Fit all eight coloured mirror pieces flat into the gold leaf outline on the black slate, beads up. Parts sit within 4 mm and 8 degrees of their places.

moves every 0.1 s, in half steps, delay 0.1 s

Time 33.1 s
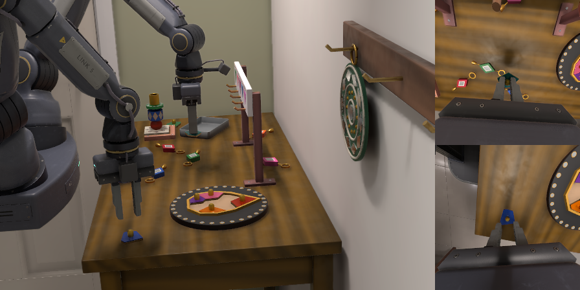C519 R448638565500600500593500536025e408517538 L477626658500600500503500400011e424518688

L501498383500514500500
L502500387500514500500
L504498387498514500500
L505500386498514500500
L505500384498514500500
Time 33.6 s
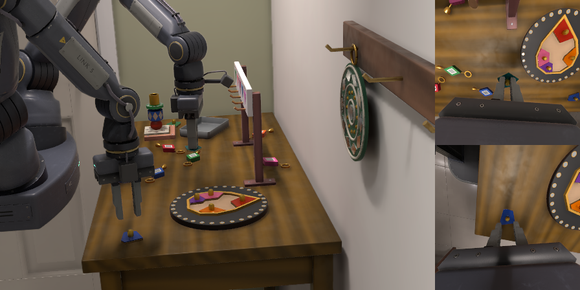C519 R448638564500600500593500536025e408517538 L479625631499600500492500400011e429522674

L503506385500514500500
L504510389500514498500
L505522394499512498500
L505536402498510500500
L502548426
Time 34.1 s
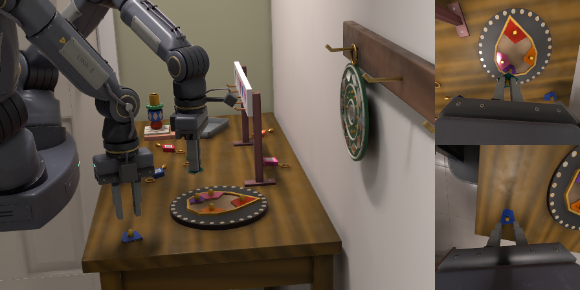C519 R448638564500600500593500536025e408517538 L480629601500600500480500402011e434532655

L500558452
L499554479
L499538496
L498520501
hold
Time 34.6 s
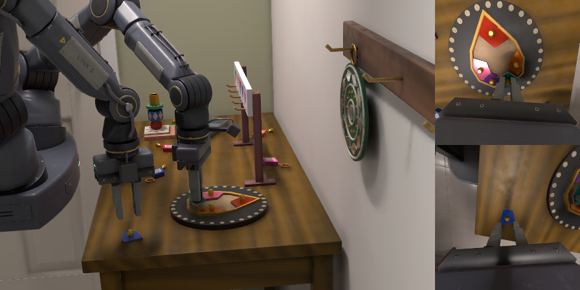C519 R448638564500600500593500536025e408517538 L481642592499600500479500402011e438543644

L500500502
L500498502500502500500
hold
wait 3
R499498504 L497498503
L497498505
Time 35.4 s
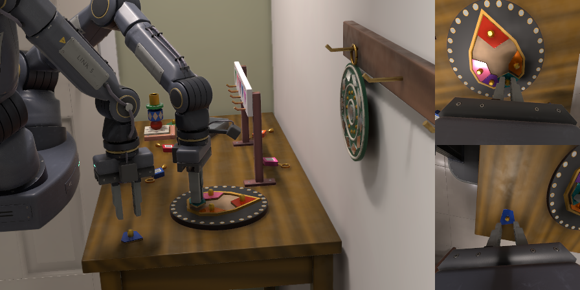C519 R448638564500600500593500536025e408517538 L481642592499600500478500402011e438544644

hold
hold
hold
R498510501 L502502500
R498524501 L504504501
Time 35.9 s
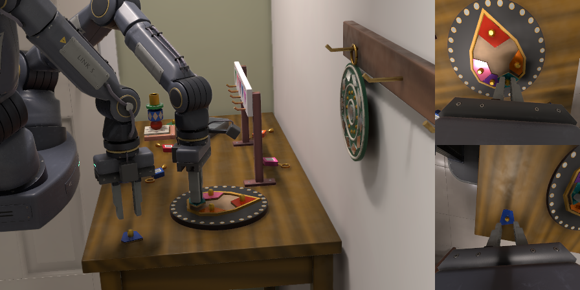C519 R448638565500600500593500536025e408517538 L481642592499600500478500402011e438544644

R497538503 L502508500
R497544503 L500510500
R496536501e533526486 L498508501
R498524501
L498500501
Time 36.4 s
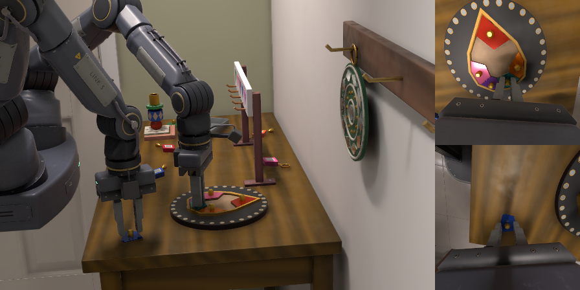C519 R447648565500600500593500536025e416523536 L481645592499600500478500402011e439545644

R500502502500500498483 L498502501500500498514
hold
R498498501500500500500
hold
hold
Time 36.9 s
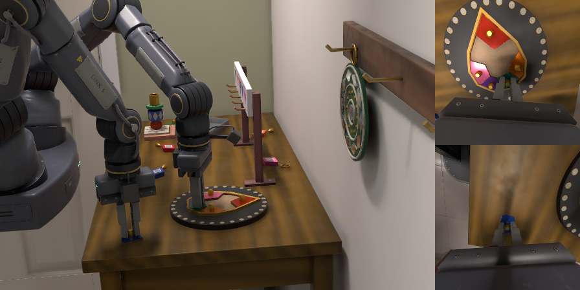C519 R447648565500600500593500536012e417524535 L481645592500600501478501402015e439545643

hold
R498496501 L498496501
R498484501500500500497 L498484501
R500470502500502500497 L497470503
R505458503500512500497 L498460514
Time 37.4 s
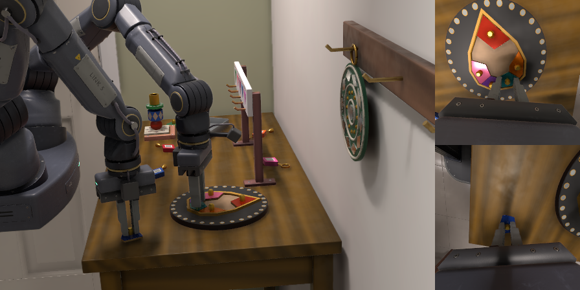C519 R447647565500600500593500536012e416523535 L481643592500600500478500402025e438545644

R513452507500526500497 L498458532
R527456517500548500505 L502462565500502500500e502462556
R537464524500570500500 L503472592500504500500e504458573
R546472528500586500500 L505482611500506502500e500458581
R552480530500592500500 L501488616500508502500e496462580
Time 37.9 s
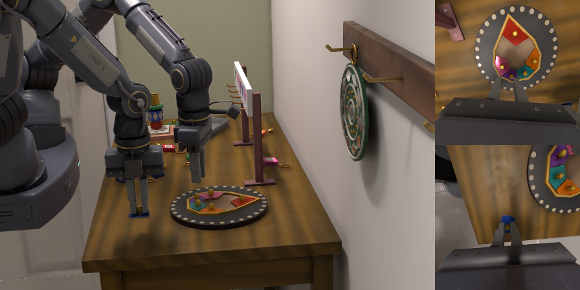C519 R454636568500600500600500496011e411518539 L482635607500600500476500403025e437536654

R554486530500592500500 L502494614500508500500e495470577
R556490531500596500500 L503496616500508500500
R556494533500596500500 L503498616500510500500
R556496533500594498500 L502498614500510500500
R556498531499594498500 L502498614500510500500
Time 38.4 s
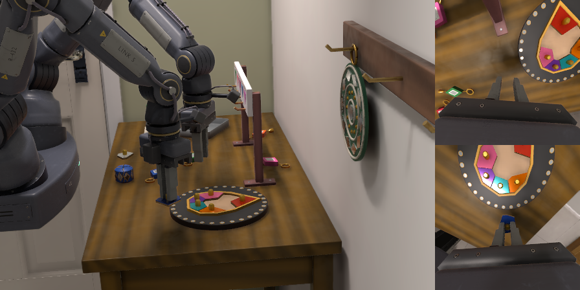C519 R469634576499600500563501422011e421520545 L483634637500600500468500405025e435527675

R556498531498594500500 L499498615502508500500
R556500533500596500500 L499500615502508500500
R554500530500594498500 L495500614500510500500
R554502530500596498500 L493498616500510500500
R554504530500592500500e541520540 L489498615500510500500
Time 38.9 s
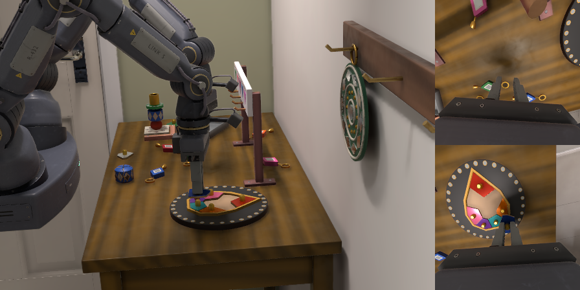C519 R484634584500600500483500401011e431522556 L482634666500600500460500408025e431524693

R551508527500582500500e541524535 L486498612500508500500
R545514524500568498500 L481498613500508500500
R532522519500544498500 L478498610502508500500
R521528514500522498500 L476498609502510500500
R511528505500508498500 L474500611500510500500
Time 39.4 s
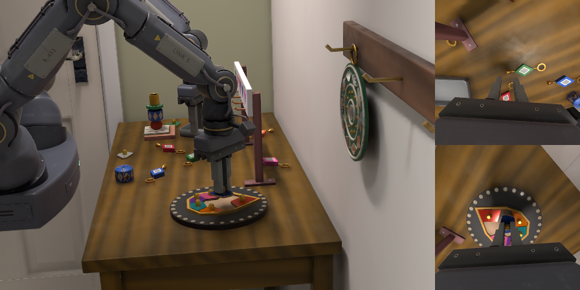C519 R496639591500600500430500428011e442529566 L477633699500600500452500412025e420522712

R502522500 L470500608500510500500
R498512500500500500500 L468498607500508498500
R498504500 L466498607500508498500
L464498608502508500500
L464498606502510500500
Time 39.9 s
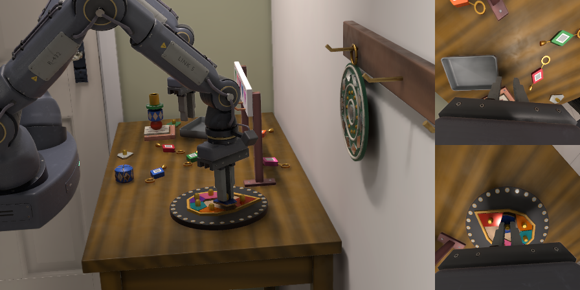C519 R496642592500600500429500429011e444530567 L470634725500600500446500416025e412522721

L467500605500510500500
L466500609500510500500
L464502606500508500500
L466506601502506500500
L471510588502504500500
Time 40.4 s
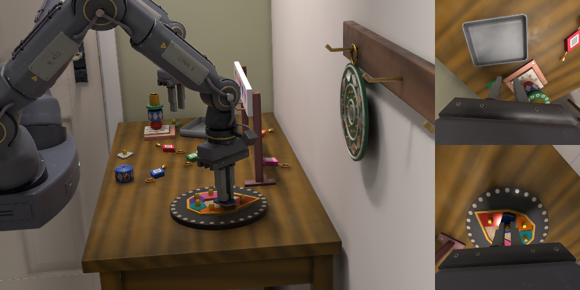C519 R496642592500600500430500429011e444530567 L460634755500600500439500421025e405525731

L478512569
L485514542
L491514520
hold
L498500501
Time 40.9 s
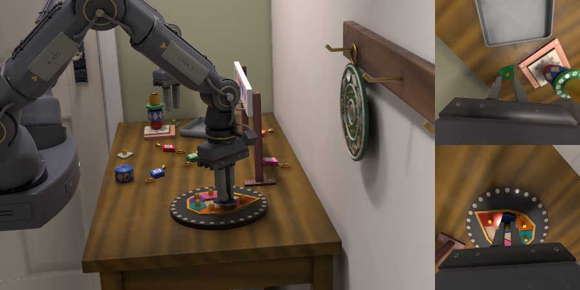C519 R496642592500600500430500429011e444530567 L456638766500600500438500422025e404529735

hold
hold
L499498498
hold
L499498496
R497500495 L500498494
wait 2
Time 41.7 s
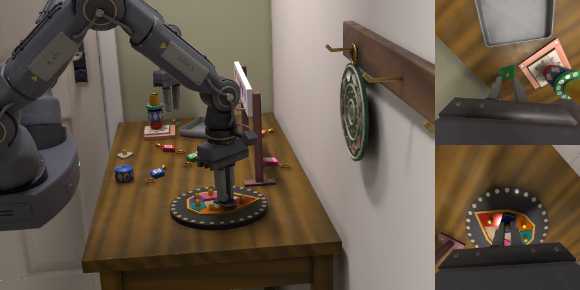C519 R496642591500600500430500429011e444530567 L457638766500600500438500422025e404529735

hold
R496500501 L498510500
R494504500500502500500 L500522500
R496508501 L500536500
R498510500 L500544498
R501508494 L499538498
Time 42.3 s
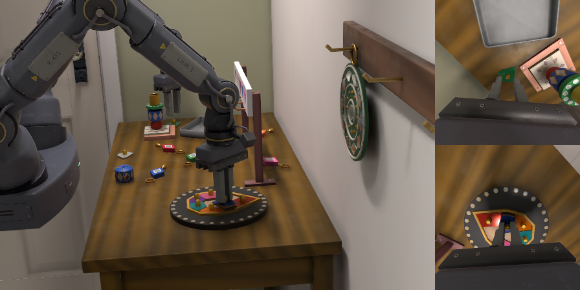C519 R496643592500600500429500430011e444531567 L457643766500600500438500422025e406531737

R502504490 L499524498
R500502492
R499502498
L498498500
hold
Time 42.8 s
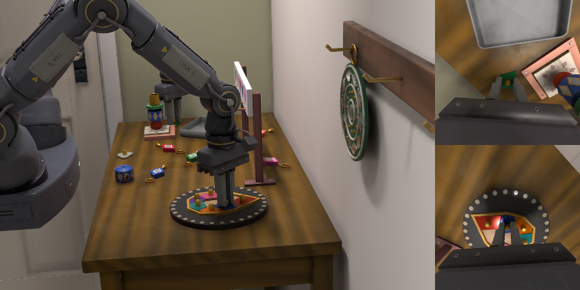C519 R496645590500600500429500430011e445532566 L457649766500600500438500422025e408534738

R498500500500500500514 L498498500500500500483
hold
hold
R499498498 L499498498
hold
hold
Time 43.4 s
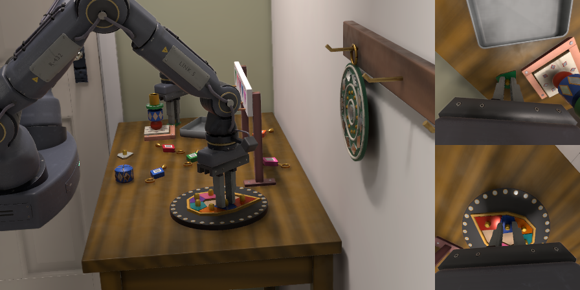C519 R496645591500600500429500430026e445532567 L457649766500600500438500421012e408534738

R498496500 L499496498
R498484500 L499482498
R499470498 L499464498
R499460487500498500500 L500434494
R501458473500494500500 L502408486500496500500
